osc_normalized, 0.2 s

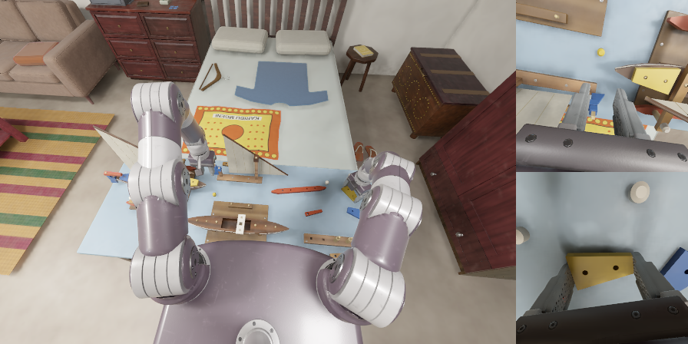R 506 -402 13, 0 0 -100, -88 -48 0, 79. L 474 264 161, 0 0 -100, 0 100 0, 34. Base. Head 5 57. Camera 13 5 915, 53 5 -84, 9 -100 0

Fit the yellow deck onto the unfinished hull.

[0.006, 0.006, 0.000, 0.003, 0.003, 0.000, -0.46, 0.000, 0.000, 0.000, 0.000, 0.000, 0.000, 0.28, 0.000, 0.000, 0.000, 0.000, 0.000]
